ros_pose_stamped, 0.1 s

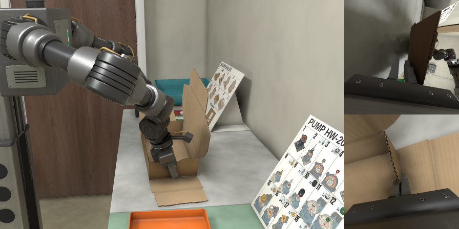R 496 -248 23, 29 25 -92, 8 -97 -23, 2. L 447 89 75, 15 -89 -43, -12 -45 88, 15. Base. Camera 402 -1291 536, 8 96 -28, 100 -9 -2
right_pose: {position: {x: 0.4957, y: -0.2482, z: 0.0230}, orientation: {x: -0.981, y: -0.022, z: -0.151, w: 0.122}}
right_gripper: {position: 0.0024}
left_pose: {position: {x: 0.4468, y: 0.0886, z: 0.0754}, orientation: {x: 0.846, y: -0.012, z: 0.097, w: 0.524}}
left_gripper: {position: 0.0146}
base: {forward: 0.0000, left: 0.0000, turn_left: 0.000}

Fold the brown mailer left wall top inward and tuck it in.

right_pose: {position: {x: 0.4949, y: -0.2449, z: 0.0191}, orientation: {x: -0.986, y: -0.031, z: -0.155, w: 0.061}}
right_gripper: {position: 0.0003}
left_pose: {position: {x: 0.4510, y: 0.0801, z: 0.0613}, orientation: {x: 0.864, y: -0.018, z: 0.112, w: 0.490}}
left_gripper: {position: 0.0370}
